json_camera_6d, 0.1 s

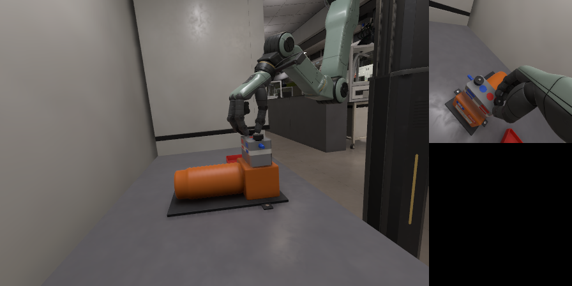R 107 -43 568, 10 98 19, -94 16 -30, 25, tips 19 34 148, 31 78 150, 7 78 150, -13 50 71. Camera 260, -10 -98 -19
{"arm": {"position": [0.107, -0.043, 0.568], "rotation": [0.322, 0.150, -0.935, -0.941, 0.156, -0.300], "gripper": 0.025, "thumb": [0.019, 0.034, 0.148], "index": [0.031, 0.078, 0.150], "middle": [0.007, 0.078, 0.150], "ring": [-0.013, 0.050, 0.071]}}

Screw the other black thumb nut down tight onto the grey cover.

{"arm": {"position": [0.106, -0.044, 0.568], "rotation": [0.586, 0.094, -0.805, -0.804, 0.189, -0.563], "gripper": 0.025, "thumb": [0.019, 0.034, 0.149], "index": [0.031, 0.078, 0.150], "middle": [0.008, 0.078, 0.150], "ring": [-0.013, 0.050, 0.077]}}
